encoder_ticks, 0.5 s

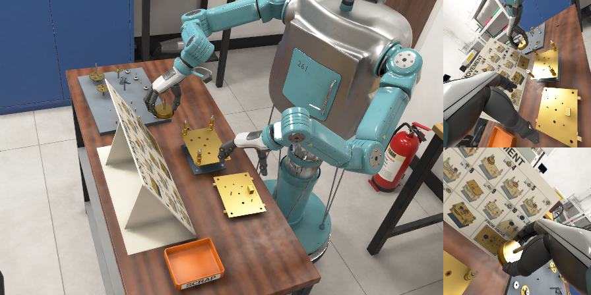R joints 67 39 -58 104 34 -95 70, 561 -227 994, 0 1 -100, 93 -37 0, 50, tips 15 15 124, 24 79 126, 6 80 125. L joints 61 18 -27 84 62 -94 -29, 559 122 1032, 0 0 -100, -42 91 0, 96, tips 15 12 123, 21 -106 124, 4 -106 125. Torso joints 329. Base. Camera 1267 646 1892, -55 -48 -68, -73 67 12
2805,2493,1393,3234,2438,962,2846,50,15,15,124,24,79,126,6,80,125,2743,2258,1739,3005,2752,977,1722,96,15,12,123,21,-106,124,4,-106,125,329,0,0,2048

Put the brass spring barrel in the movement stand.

2846,2304,1327,3240,2396,809,2983,35,16,26,123,23,74,125,6,74,124,2744,2258,1740,3006,2753,977,1722,96,15,12,123,21,-106,124,4,-106,125,328,0,0,2048
